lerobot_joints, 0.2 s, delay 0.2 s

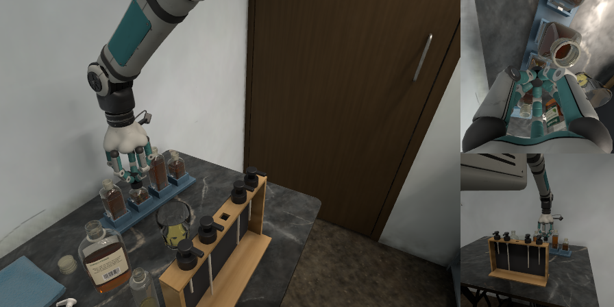R joints -6 83 45 0 51 -141, 756 75 118, 0 0 -100, -84 54 0, 15, tips 0 -16 146, 15 -5 146, 9 12 146, -9 12 146, -15 -5 146. Torso joints 863. Base. Camera 221 346 518, 53 -67 -53, -78 -62 0
{"j1.pos": -6.0, "j2.pos": 83.5, "j3.pos": 44.8, "j4.pos": 0.2, "j5.pos": 51.4, "j6.pos": -141.3, "grip.pos": 10, "thumb_x.pos": 0.0, "thumb_y.pos": -16.2, "thumb_z.pos": 146.0, "index_x.pos": 15.2, "index_y.pos": -5.1, "index_z.pos": 145.9, "middle_x.pos": 9.1, "middle_y.pos": 12.2, "middle_z.pos": 145.9, "ring_x.pos": -9.1, "ring_y.pos": 12.3, "ring_z.pos": 145.9, "little_x.pos": -15.3, "little_y.pos": -4.6, "little_z.pos": 145.8, "t1.pos": 863.0, "forward.pos": 0.0, "left.pos": 0.0, "turn_left.pos": 0.0}

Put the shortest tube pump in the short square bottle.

{"j1.pos": -7.1, "j2.pos": 84.2, "j3.pos": 43.7, "j4.pos": -3.6, "j5.pos": 52.4, "j6.pos": -119.4, "grip.pos": 0, "thumb_x.pos": 1.0, "thumb_y.pos": -3.2, "thumb_z.pos": 138.9, "index_x.pos": 3.2, "index_y.pos": 0.7, "index_z.pos": 138.9, "middle_x.pos": -1.6, "middle_y.pos": -1.9, "middle_z.pos": 135.8, "ring_x.pos": 3.2, "ring_y.pos": -1.8, "ring_z.pos": 135.7, "little_x.pos": -0.2, "little_y.pos": -2.4, "little_z.pos": 137.6, "t1.pos": 862.9, "forward.pos": -0.1, "left.pos": 0.0, "turn_left.pos": 0.0}
